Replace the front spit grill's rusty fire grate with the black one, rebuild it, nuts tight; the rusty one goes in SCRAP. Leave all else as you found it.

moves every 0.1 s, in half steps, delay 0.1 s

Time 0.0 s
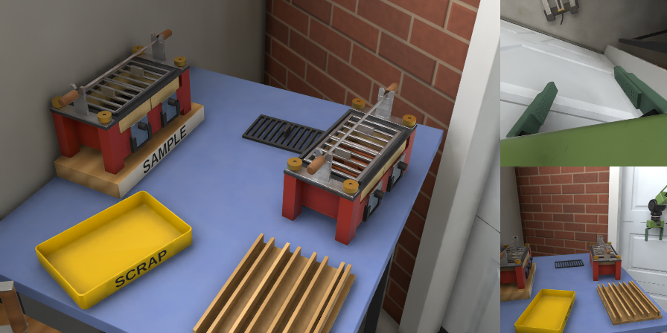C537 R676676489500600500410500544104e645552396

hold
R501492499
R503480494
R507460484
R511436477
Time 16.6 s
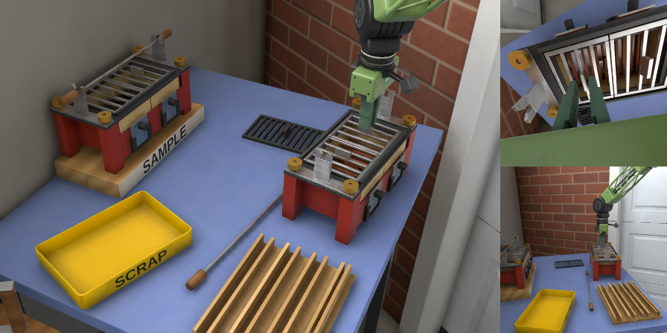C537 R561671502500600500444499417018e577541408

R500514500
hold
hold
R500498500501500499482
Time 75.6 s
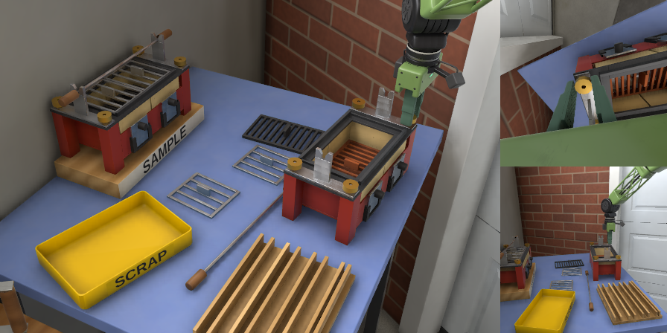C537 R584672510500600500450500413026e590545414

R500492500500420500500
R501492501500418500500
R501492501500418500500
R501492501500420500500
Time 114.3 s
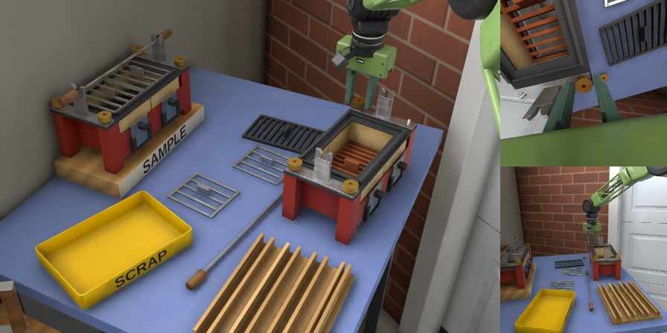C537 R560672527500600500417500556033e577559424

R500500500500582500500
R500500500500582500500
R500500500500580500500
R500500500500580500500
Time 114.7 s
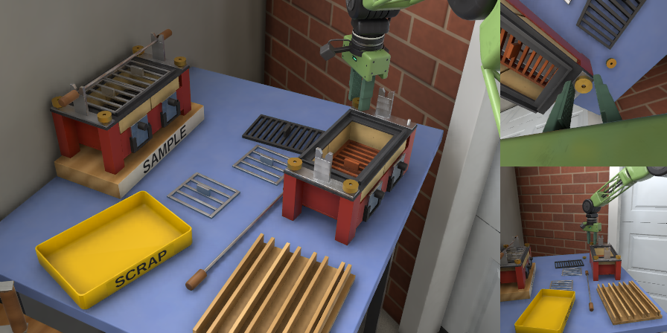C537 R560672527500600500472500596033e577559424

R500500500500580500500
R500500500500580500500
R500500500500580500500
R500500500500580500500
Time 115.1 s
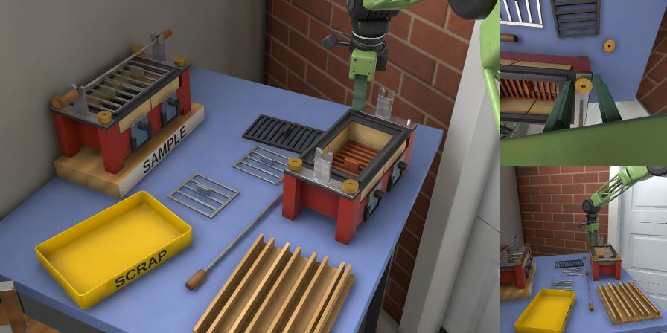C537 R560672527500600500526500597033e577559424

R500500500500580500500
R500500500500580500500
R500500500500582500500
R500500500500568500500
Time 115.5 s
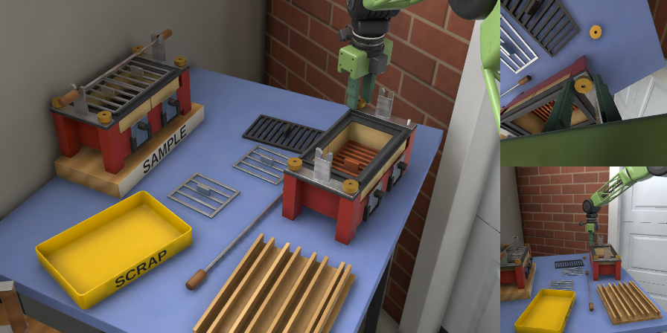C537 R560672527500600500577500564033e577559424

R500500500500536500500
hold
hold
R500500500500500500467
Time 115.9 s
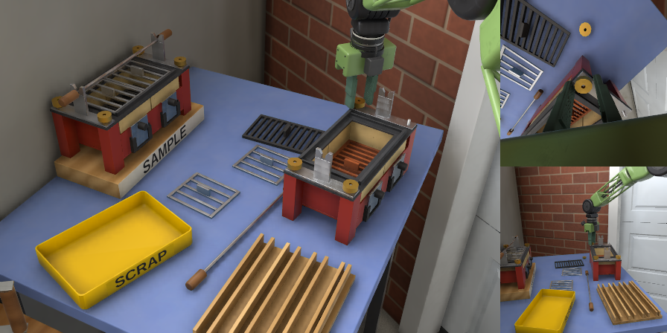C537 R560672527500600500593500536033e577559424

hold
hold
hold
hold
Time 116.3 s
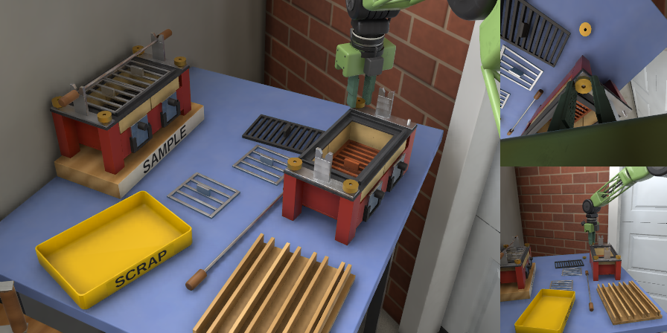C537 R560672527500600500593500536025e577559424

hold
R500498500500486500500
R500498500500454500500
R500498500500430500500
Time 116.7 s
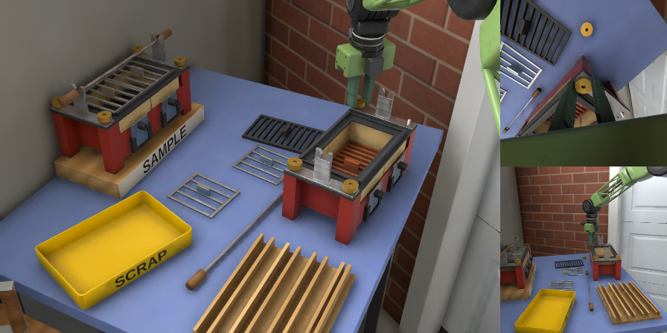C537 R560672527500600500589500545024e577559424

R500498500500422500500
R500498500500420500500
R500498500500418500500
R500498500500418500500
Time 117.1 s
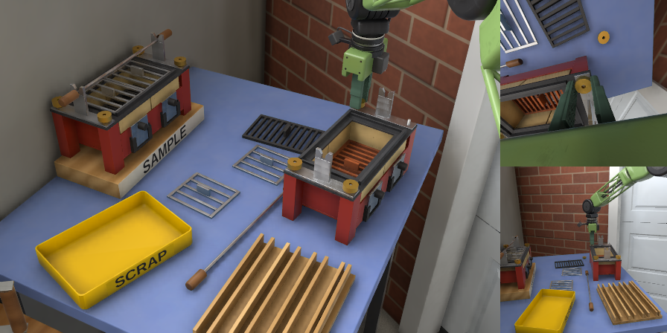C537 R560672527500600500555500583024e577559424

R500498500500420500500
R500498500500420500500
R500498500500420500500
R500498500500420500500
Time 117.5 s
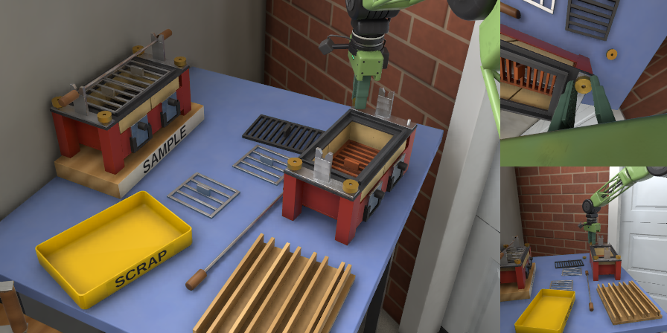C537 R560672527500600500496500600024e577559424

R500498500500420500500
R500498500500420500500
R500498500500418500500
R500498500500418500500
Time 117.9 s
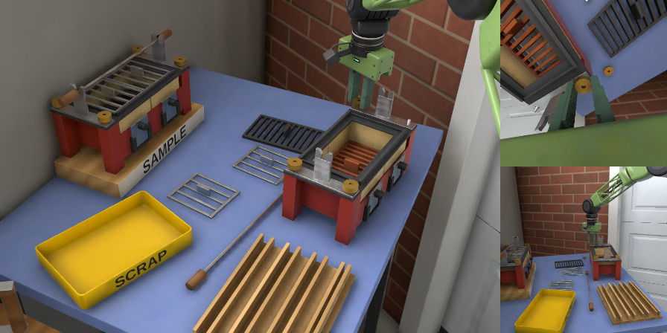C537 R560672527500600500433500574024e577559424

R500498500500420500500
R500498500500420500500
R500498500500420500500
R500498500500420500500
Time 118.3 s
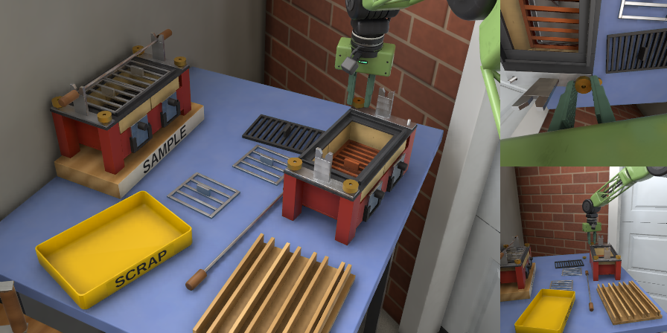C537 R560672527500600500402500522024e577559424

R500498500500420500500
R500498500500420500500
R500498500500418500500
R500498500500418500500
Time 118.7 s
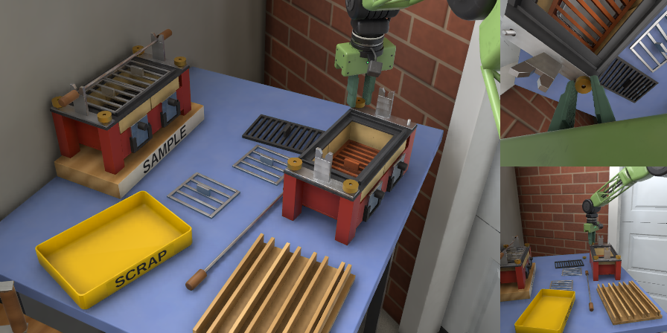C537 R560672527500600500408500461024e577559424

R500498500500420500500
R500498500500420500500
R500498500500420500500
R500498500500420500500
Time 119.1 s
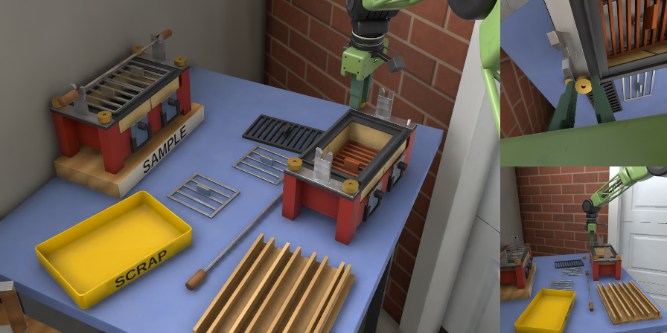C537 R560672527500600500448500415024e577559424

R500498500500420500500
R500498500500420500500
R500498500500418500500
R500498500500418500500
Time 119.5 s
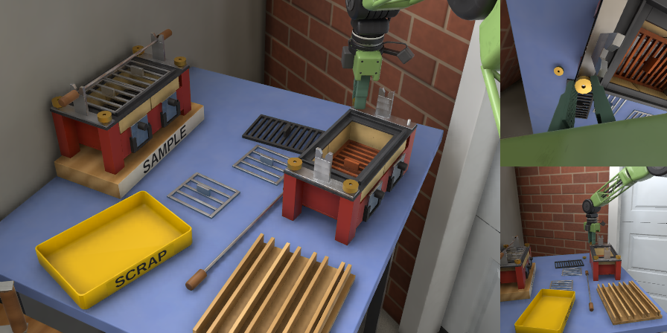C537 R560672527500600500507500400024e577559424

R500498500500420500500
R500498500500420500500
R500498500500420500500
R500498500500420500500
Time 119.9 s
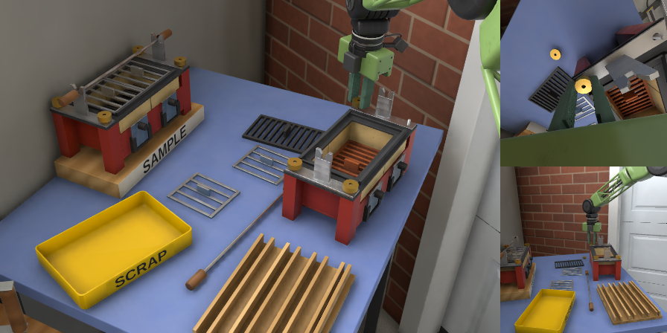C537 R560672527500600500563500423024e577559424

R500498500500420500500
R500498500500420500500
R500498500500418500500
R500498500500438500500
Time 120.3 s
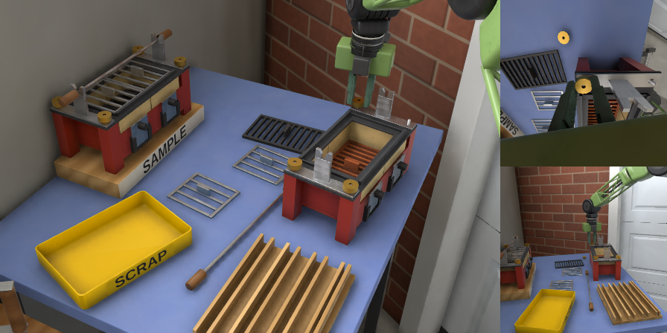C537 R560672527500600500596500474024e577559424

R500498500500472500500
R500498500500492500500
hold
hold
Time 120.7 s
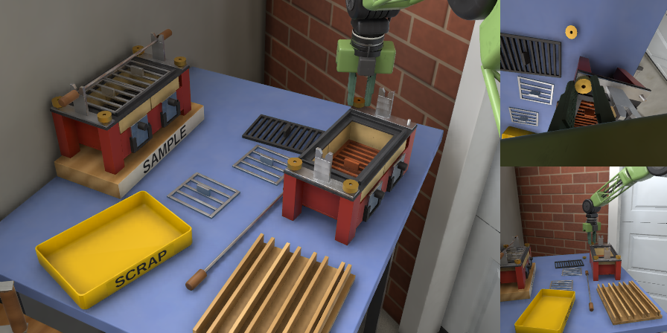C537 R560672527500600500600500494024e577559424

R500498500500500500510
R500498500500500500509
hold
hold
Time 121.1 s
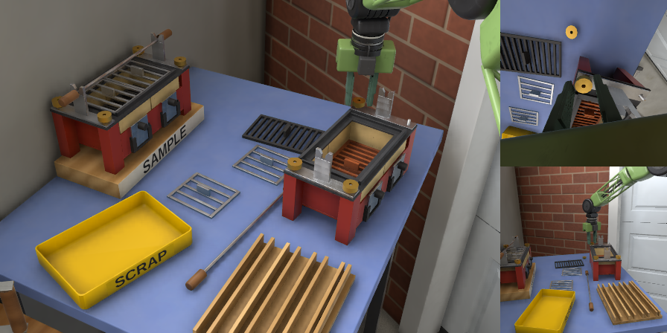C537 R560672527500600500600500495034e577559424

R500500500500520500500
R500500500500552500500
R500500500500574500500
R500500500500580500500
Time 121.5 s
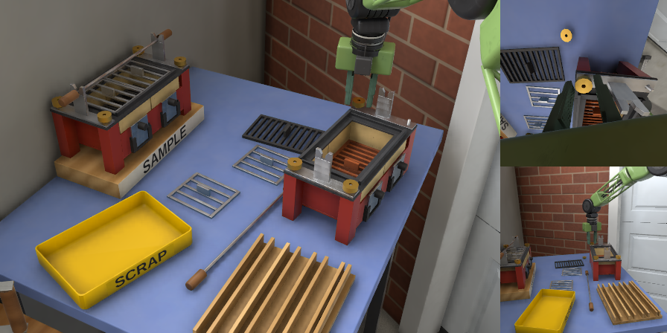C537 R560672527500600500595500469034e577559424

R500500500500580500500
R500500500500580500500
R500500500500580500500
R500500500500580500500
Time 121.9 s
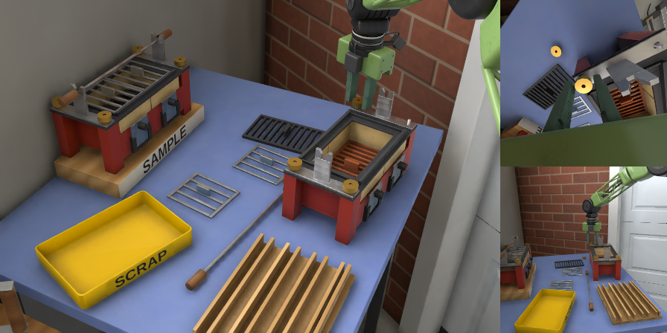C537 R560672527500600500559500420034e577559423

R500500500500580500500
R500500500500580500500
R500500500500582500500
R500500500500582500500
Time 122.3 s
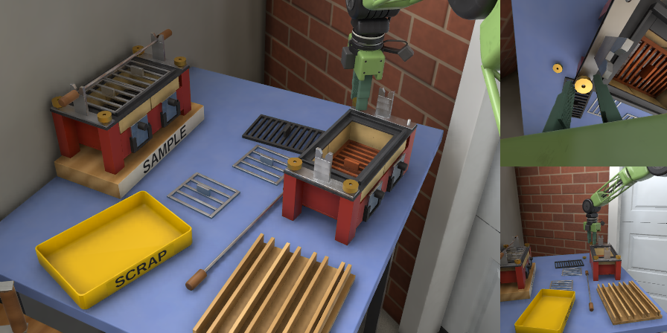C537 R560672527500600500510500400034e577559423

R500500500500580500500
R500500500500580500500
R500500500500580500500
R500500500500580500500
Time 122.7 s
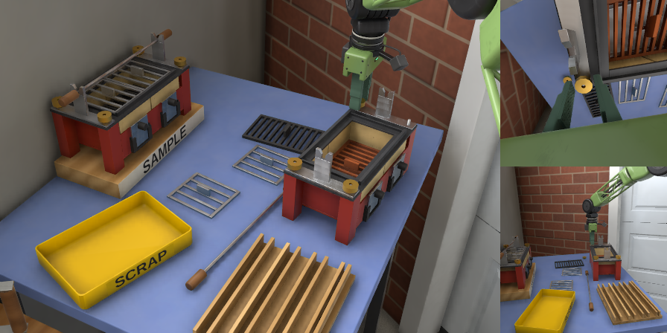C537 R560672527500600500450500413034e577559423

R500500500500580500500
R500500500500580500500
R500500500500580500500
R500500500500580500500
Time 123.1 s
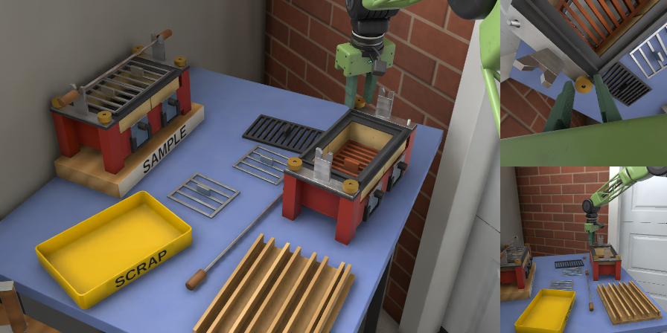C537 R560672527500600500409500458034e577559423

R500500500500582500500
R500500500500582500500
R500500500500580500500
R500500500500580500500
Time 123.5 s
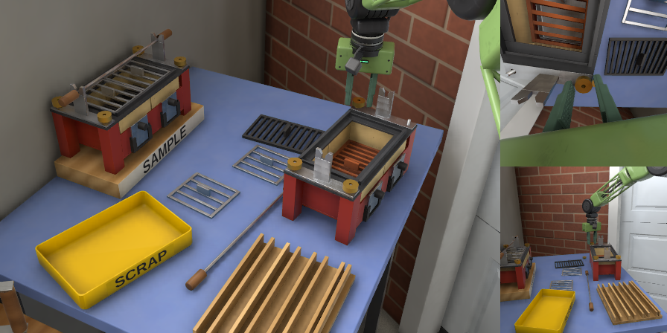C537 R560672527500600500402500519034e577559424

R500500500500580500500
R500500500500580500500
R500500500500580500500
R500500500500580500500
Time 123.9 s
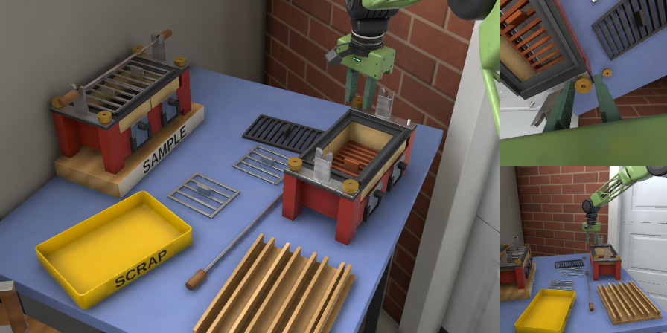C537 R560672527500600500437500577034e577559424

R500500500500580500500
R500500500500580500500
R500500500500582500500
R500500500500582500500
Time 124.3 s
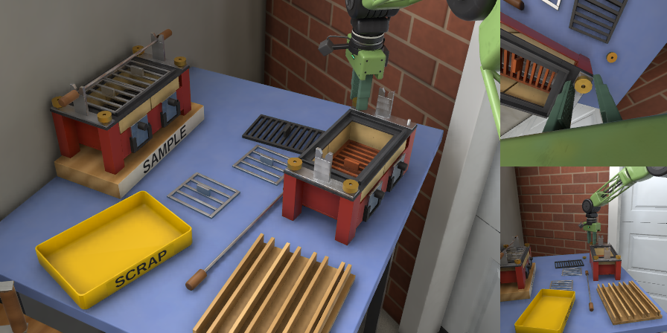C537 R560672527500600500485501599034e577559424

R500500500501580499500
R500500500501580499500
R500500500500580500500
R500500500500580500500
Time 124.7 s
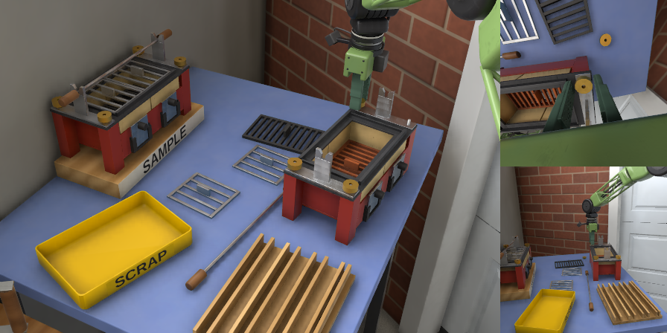C537 R560672527500600500553500585034e577559424

R500500500500580500500
R500500500500580500500
R500502500500556500500
R500502500500522500500
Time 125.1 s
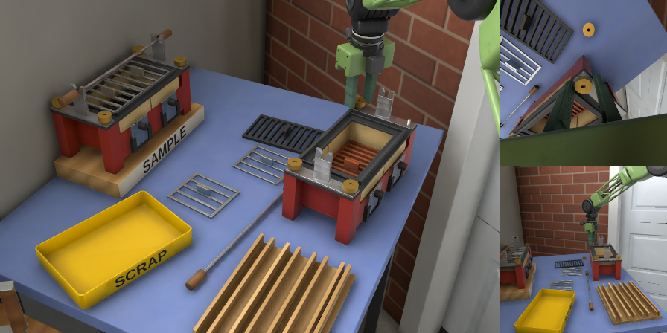C537 R560672527500600500591500541034e577559424

hold
R500498500500500500466
hold
R500500500
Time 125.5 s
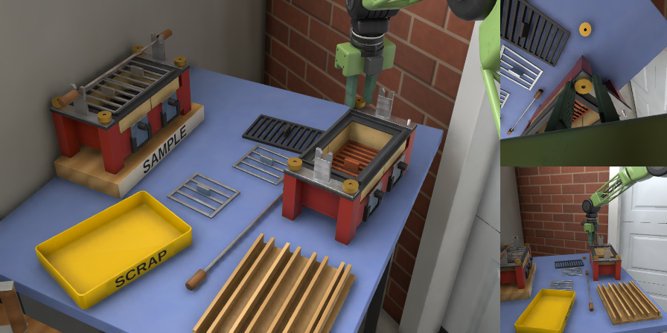C537 R560672527500600500593500537027e577559424

hold
hold
R500500500500476500500
R500500500500442500500
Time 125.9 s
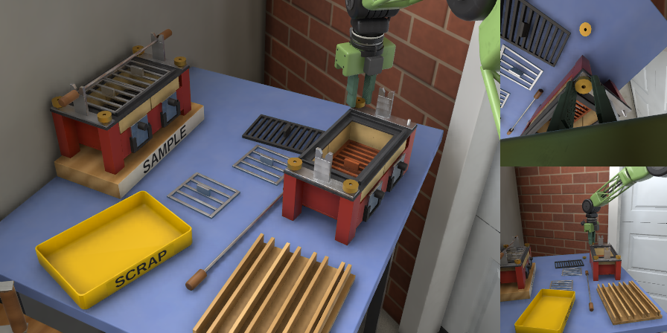C537 R560672527500600500592500539026e577559424

R500500500500424500500
R500500500500420500500
R500500500500420500500
R500500500500418500500
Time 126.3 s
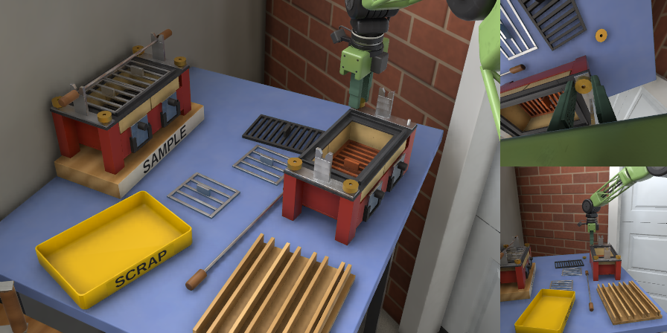C537 R560672527500600500556500583026e577559424

R500500500500418500500
R500500500500420500500
R500500500500420500500
R500500500500420500500
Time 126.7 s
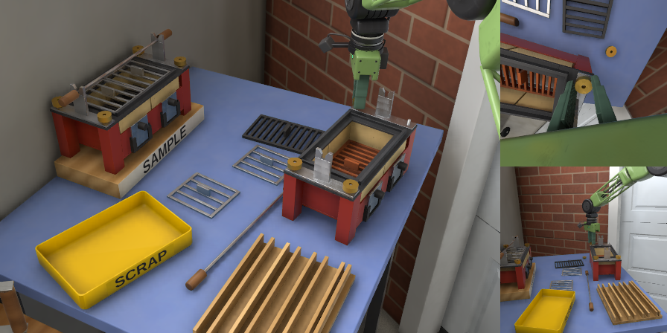C537 R560672527500600500498500600026e577559424

R501500501499420501500
R501500501499420501500
R501500501500420500500
R500500500500418500500
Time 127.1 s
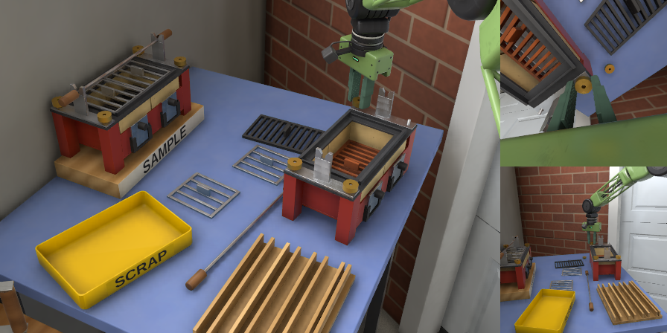C537 R560672527500600500447500585026e577559424

R500500500500418500500
R501500501500420500500
R501500501500420500500
R501500501500420500500
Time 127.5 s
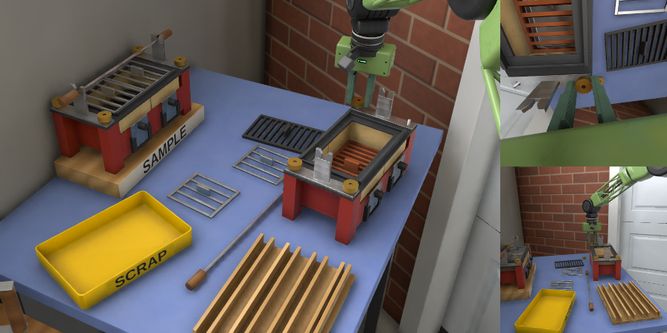C537 R560672527500600500405500531026e577559424

R500500500500420500500
R500500500500420500500
R500500500500420500500
R501500501500420500500
